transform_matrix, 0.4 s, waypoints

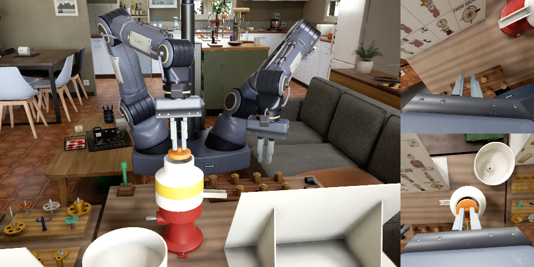R 516 -74 289, 15 0 -99, 1 -100 0, 12. L 442 179 202, 0 0 -100, -50 -86 0, 14. Base. Camera 1280 -121 614, -93 12 -36, 13 99 0
right matrix: 0.988 0.015 0.155 0.516 0.014 -1.000 0.005 -0.074 0.155 -0.002 -0.988 0.289; gripper: 0.012
left matrix: 0.864 -0.503 -0.004 0.442 -0.503 -0.864 0.003 0.179 -0.005 -0.001 -1.000 0.202; gripper: 0.014
base: 0.000 0.000 0.000

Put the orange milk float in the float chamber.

right matrix: 0.988 0.014 0.156 0.516 0.013 -1.000 0.005 -0.075 0.156 -0.002 -0.988 0.259; gripper: 0.000
left matrix: 0.864 -0.503 -0.004 0.442 -0.503 -0.864 0.004 0.179 -0.005 -0.001 -1.000 0.202
